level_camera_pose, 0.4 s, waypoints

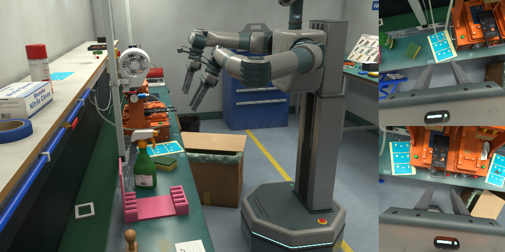R -35 417 1754, -30 95 -4, -12 0 99, 54. L 3 430 1495, -49 87 -6, -12 0 99, 57. Base. Camera 632, -1 33 94, 100 3 0
R491604689470595496488500599054 L501608624451587494488500599057 B500500500

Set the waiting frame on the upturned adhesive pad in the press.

R475611681469595496486500599020 L485615626450587494488500599000
